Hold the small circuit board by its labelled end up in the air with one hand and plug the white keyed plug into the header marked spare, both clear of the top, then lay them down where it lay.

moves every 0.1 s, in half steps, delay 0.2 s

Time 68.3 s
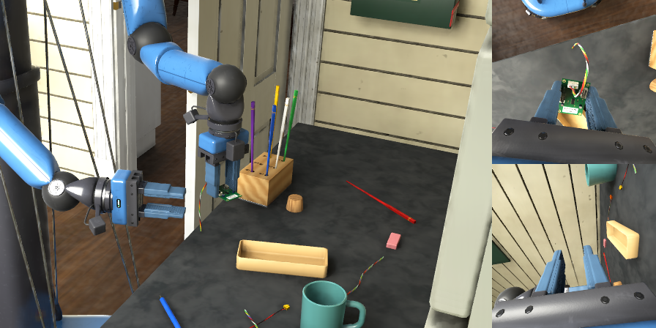C525 R480656543599500489500600500030e367610585 L497667577500600500579500562039e453609644

L503528542500560500500
L502528539500560500500
L502530539500560500500
L502538535500554498500
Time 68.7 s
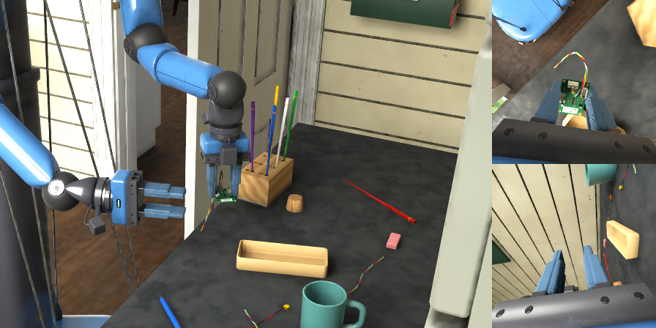C525 R480656543599500489500600500030e367610585 L498674588500600500599500514039e449612652

L502552529500542498500
L500556518502526500500
L501548506500510500500
L502532500
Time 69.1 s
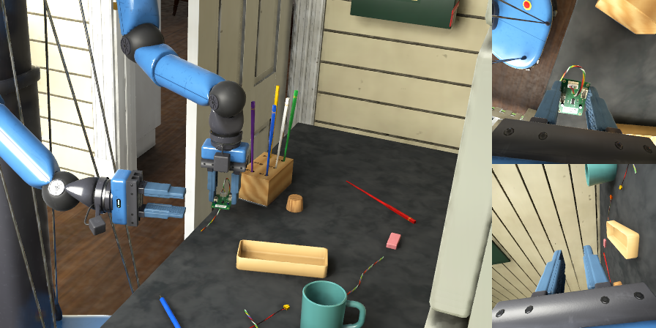C525 R480656544599500489500600500030e367610585 L498684595500600500597500477039e447612655

hold
L500502500
hold
hold
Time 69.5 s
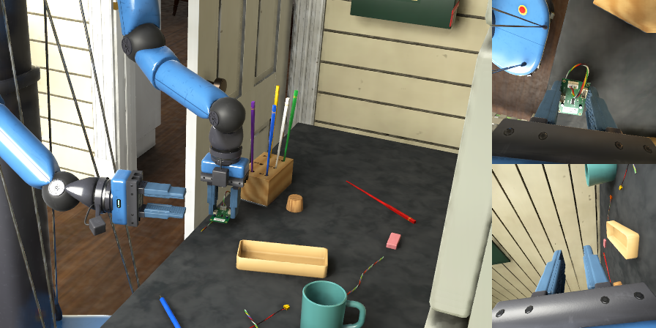C525 R480656543599500489500600500030e367610585 L498690595500600500597500475039e448612654

L500502500
L500506500
L500512500
L498514500
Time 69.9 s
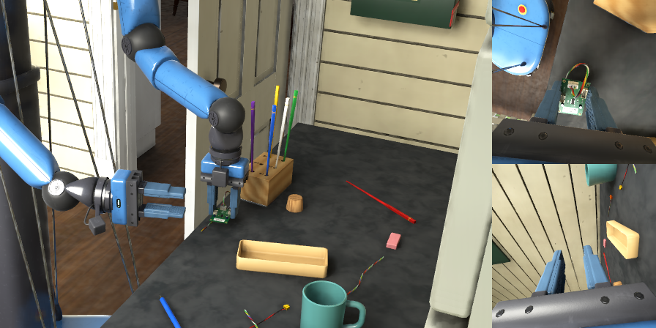C525 R480656543599500489500600500030e367610585 L498690595500600500597500475039e448612654

L498514500
L500512500
L500510500
L500506500
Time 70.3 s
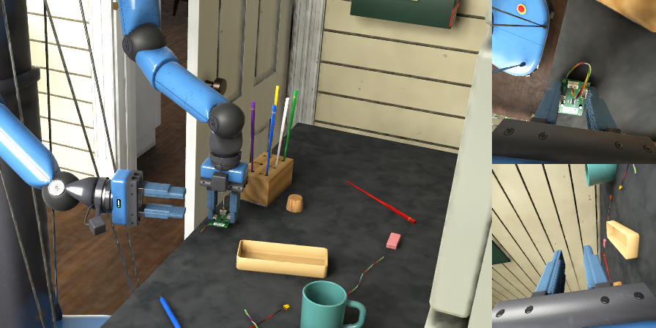C525 R480656543599500489500600500030e367610585 L498693595500600500597500475039e448612654

hold
hold
L500498500
L500492500
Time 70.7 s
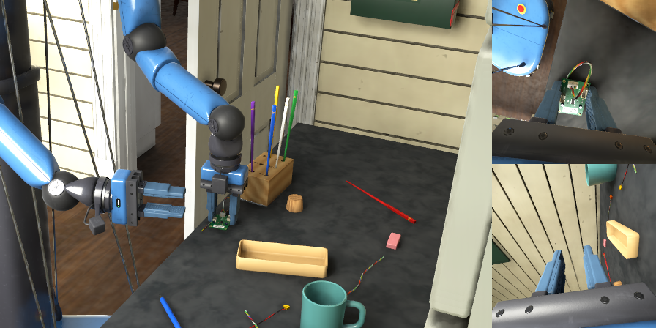C525 R480656544599500489500600500030e367610585 L498694595500600500597500475039e449612653

L506490499
L511494496
L513500497
L515504497
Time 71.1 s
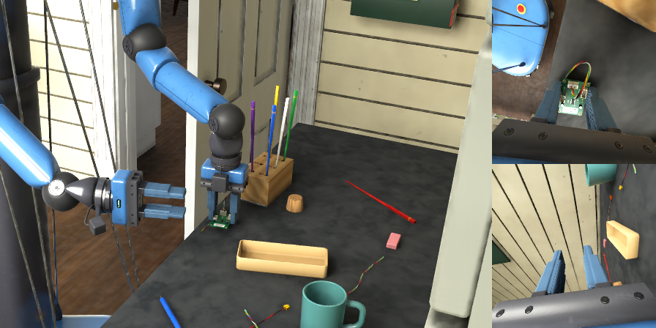C525 R480656543599500489500600500030e367610585 L499693595500600500597499475039e449612654

L509506498
L502506498
L500506500
L500504500
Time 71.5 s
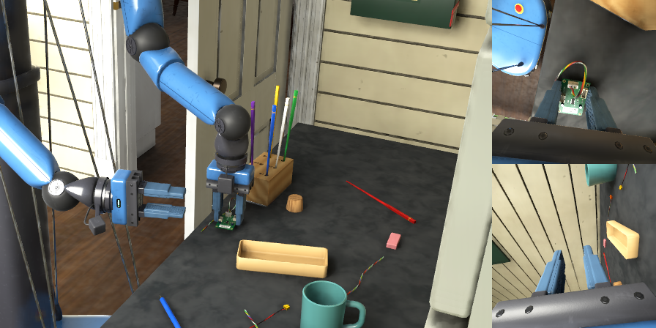C525 R480656543599500489500600500030e367610585 L501694594500600500597500475039e451611652

L500504500
hold
hold
L500504500500500500523
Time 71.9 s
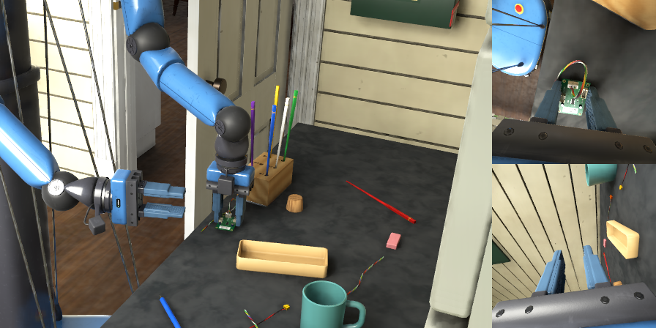C525 R480656544599500489500600500030e367610585 L501694594500600500597500475039e451611651

L500502500
hold
L500500500
L498486502
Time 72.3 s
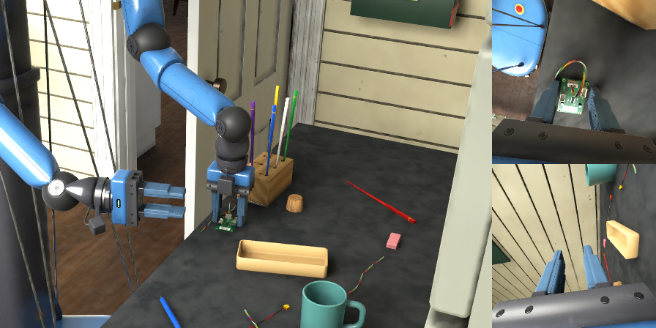C525 R480656543599500489500600500030e367610585 L502694594500600500597500475053e451611651

L498468500
L497450495
L496438491
L496436483
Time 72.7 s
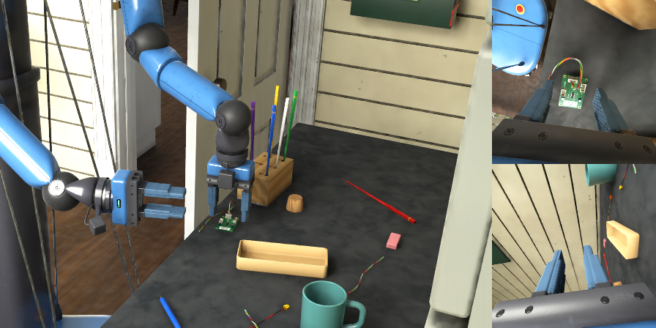C525 R480656543599500489500600500030e367610585 L501689594500600500597500475062e450611652

L495438476
L495442476
L496450481
L497462485
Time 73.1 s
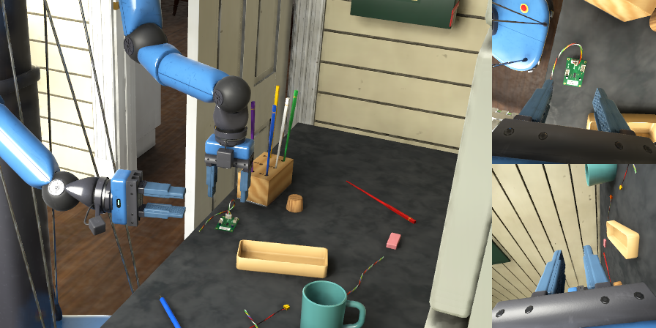C525 R480656543599500489500600500030e367610585 L500675590500600500597500475062e449612652

L496472489
hold
L500496500
hold
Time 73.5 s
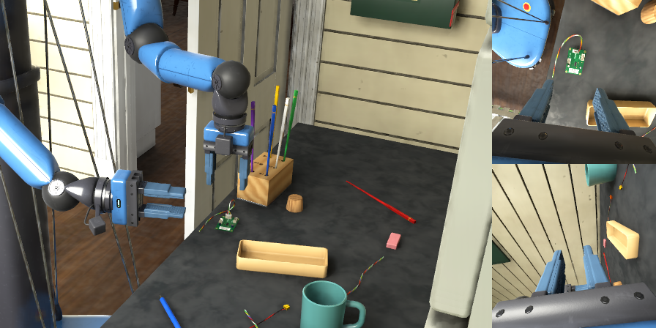C525 R480656543599500489500600500030e367610585 L500667587500600500597500475062e450611650

hold
hold
hold
hold
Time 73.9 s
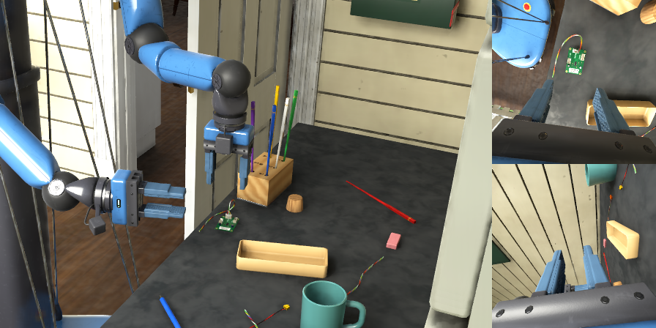C525 R480656543599500489500600500030e367610585 L500667587500600500597500475062e450611650

hold
hold
hold
hold
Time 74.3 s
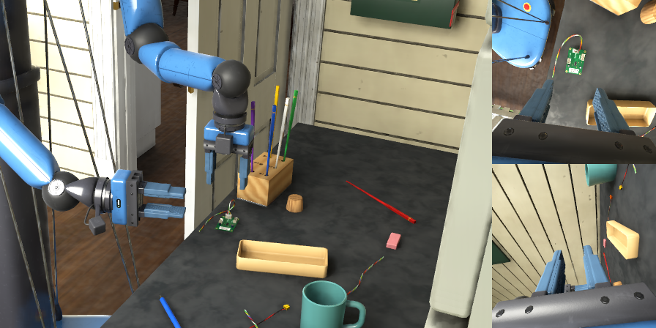C525 R480656543599500489500600500030e367610585 L500667587500600500597500475062e450611650

done
